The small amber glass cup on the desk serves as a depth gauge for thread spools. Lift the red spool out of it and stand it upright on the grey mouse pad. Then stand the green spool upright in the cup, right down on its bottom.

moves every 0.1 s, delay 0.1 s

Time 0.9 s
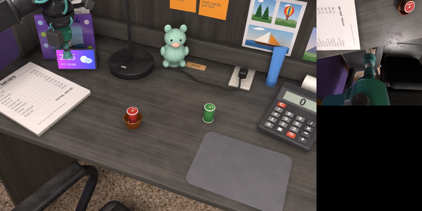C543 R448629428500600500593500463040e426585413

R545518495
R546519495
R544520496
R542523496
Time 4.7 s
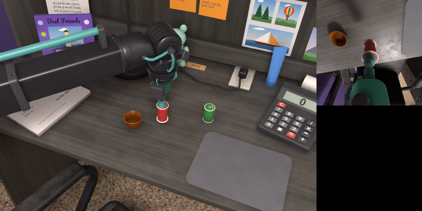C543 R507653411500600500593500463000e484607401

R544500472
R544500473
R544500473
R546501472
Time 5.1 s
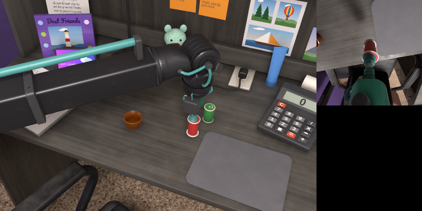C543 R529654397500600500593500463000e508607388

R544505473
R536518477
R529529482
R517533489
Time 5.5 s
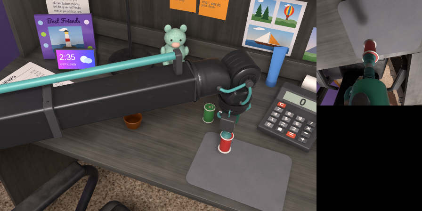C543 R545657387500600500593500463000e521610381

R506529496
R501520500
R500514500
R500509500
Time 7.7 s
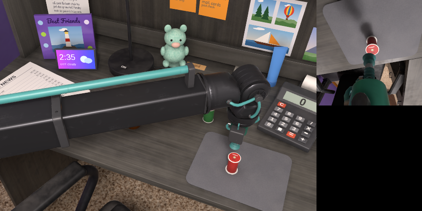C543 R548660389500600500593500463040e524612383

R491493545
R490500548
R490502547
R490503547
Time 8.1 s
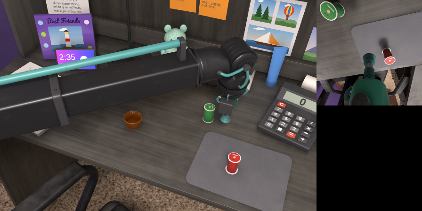C543 R544659409500600500593500463040e520611401

R490503545
R492502539
R493501531
R495501523
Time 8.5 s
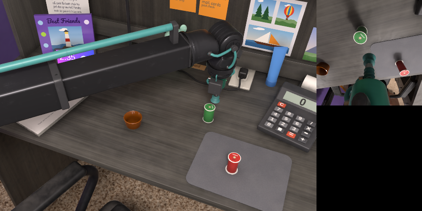C543 R540660426500600500593500463040e517612417

R497501514
R499500506
hold
hold
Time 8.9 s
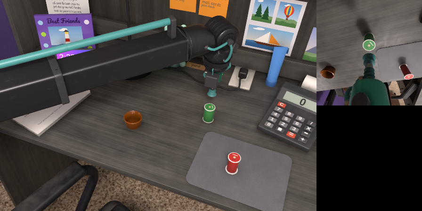C543 R539660430500600500593500463040e516612420

R499508500
R499517500
R500522500
R500522500500500500460
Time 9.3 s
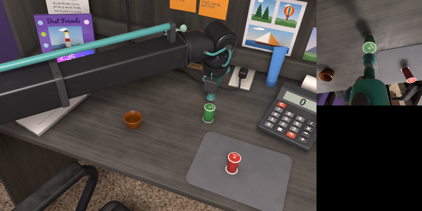C543 R539666430500600500593500463040e516618420

R500518500
R500513500
R500508500
R500505500
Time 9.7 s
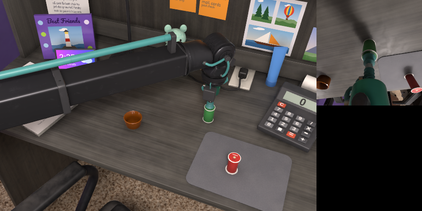C543 R539672430500600500593500463000e516623420

hold
hold
hold
hold
R500493500
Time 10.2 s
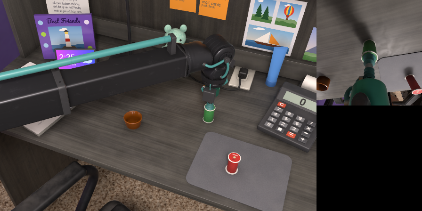C543 R539672430500600500593500463000e516624420

R499484500
R495473500
R488467499
R473472498
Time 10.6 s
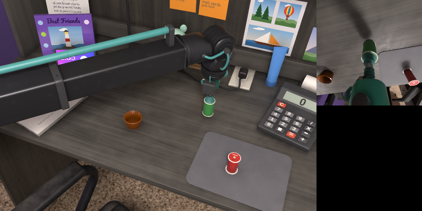C543 R537662430500600500593500463000e514614419

R459482497
R452492496
R451498495
R451500495
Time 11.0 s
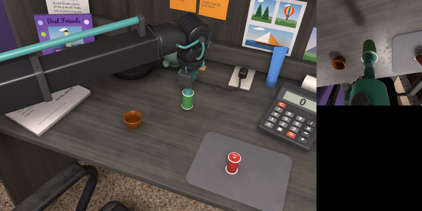C543 R520657428500600500593500463000e500610418

R449500495
R451500496
R452501496
R459503496
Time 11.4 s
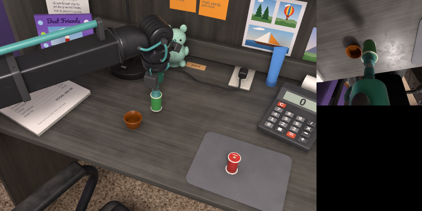C543 R496658426500600500593500463000e474610414

R465506497
R476510498
R487512499
R495508500
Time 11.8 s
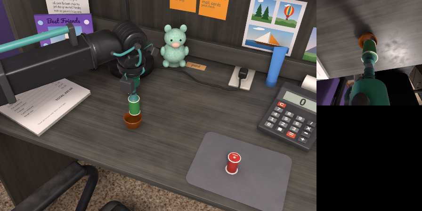C543 R484661425500600500593500463000e463614412

hold
hold
R499506499
R499513499
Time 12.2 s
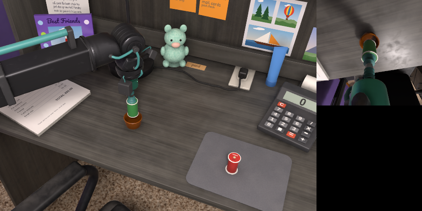C543 R484663425500600500593500463000e462615412

R499517499
R500516500
R500513500
R500509500
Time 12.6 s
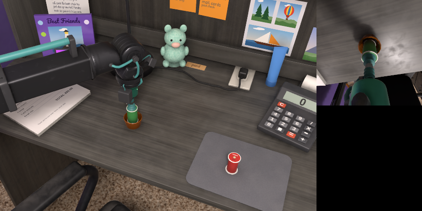C543 R484670425500600500593500463000e462621412

R500506500
R500504500
R500503500
hold
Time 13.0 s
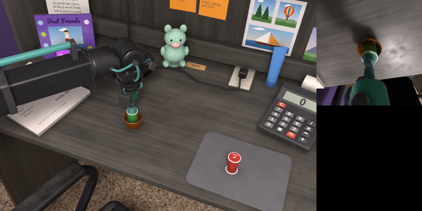C543 R484671424500600500593500463000e462622412

hold
R500501500500500500530
hold
hold
hold
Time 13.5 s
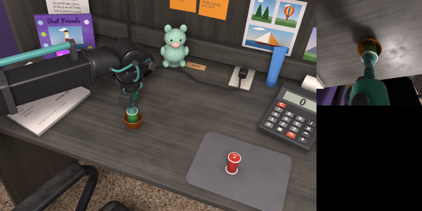C543 R484671424500600500593500463040e462623412

hold
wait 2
R500499500
R500494500
R500487500
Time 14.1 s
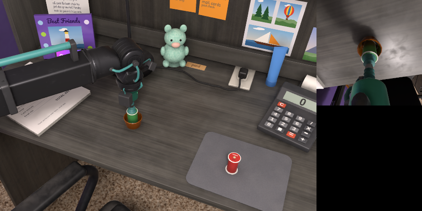C543 R484671424500600500593500463040e462623412

R500476500
R499466500
R494459497
R488455493
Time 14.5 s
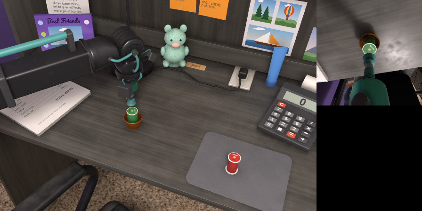C543 R484662424500600500593500463040e462614412

R484459489
R482467488
R482474489
R486481492
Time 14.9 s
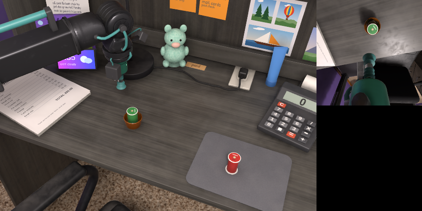C543 R477644420500600500593500463040e456599408

R492489495
R497495498
hold
hold
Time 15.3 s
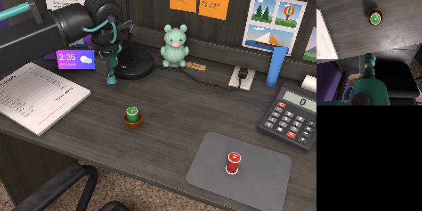C543 R473639418500600500593500463040e452594406

hold
hold
hold
hold
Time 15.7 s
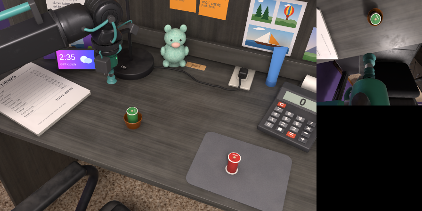C543 R473639418500600500593500463040e452594406

hold
hold
hold
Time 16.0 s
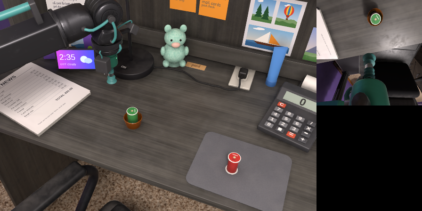C543 R473639418500600500593500463040e452594406

hold
hold
hold
hold
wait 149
done
